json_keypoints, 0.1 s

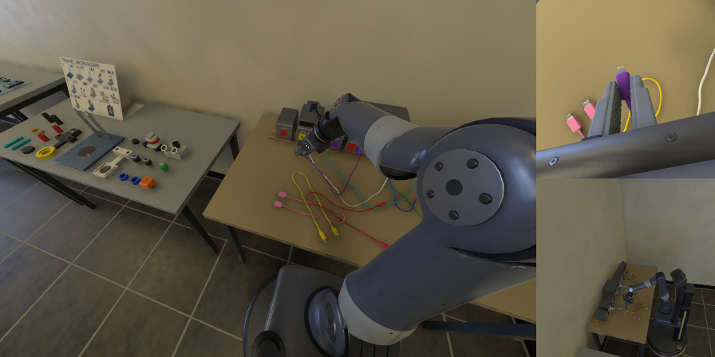R 480 215 158, 20 45 -87, 91 -42 -1, 13. Base. Camera 11 177 593, 58 19 -79, 31 -95 0
{"arm": {"points": [455.8, 160.7, 261.7, 465.3, 221.9, 157.6, 495.1, 208.1, 157.4]}, "base": [0.0, 0.0, 0.000]}

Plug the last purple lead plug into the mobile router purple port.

{"arm": {"points": [476.4, 128.1, 284.4, 506.3, 180.6, 180.2, 521.6, 167.8, 180.1]}, "base": [0.1, 0.0, 0.000]}
